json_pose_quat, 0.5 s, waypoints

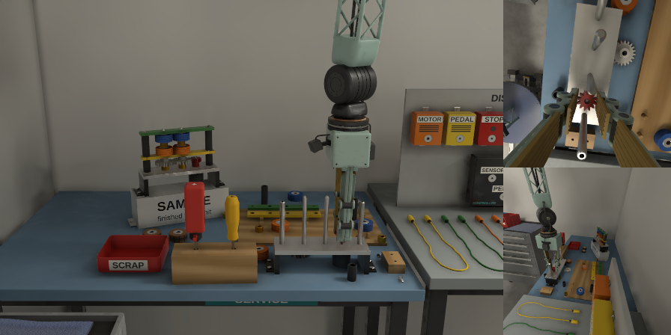R 661 94 71, 0 0 -100, 87 -49 0, 32. Camera -236 840 563, 84 -47 -29, -49 -87 0
{"arm": {"position": [0.661, 0.094, 0.071], "rotation": [0.002, -0.863, -0.505, 0.001], "gripper": 0.032}}

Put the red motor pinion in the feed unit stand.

{"arm": {"position": [0.661, 0.094, 0.061], "rotation": [0.001, -0.863, -0.505, 0.000], "gripper": 0.023}}
